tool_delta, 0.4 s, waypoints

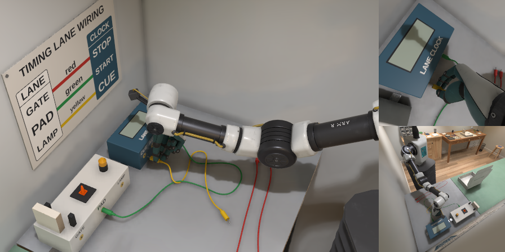R -85 1007 945, -30 87 -40, 48 50 72, 6, tips 14 37 124, 23 57 125, 6 57 125, -10 43 56, -22 42 50. Base. Camera 1052, 0 68 73, 100 -1 0

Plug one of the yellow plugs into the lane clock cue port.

R510499501501500499494t502518493i498490496m500492496r500499500l501500500 B500500500
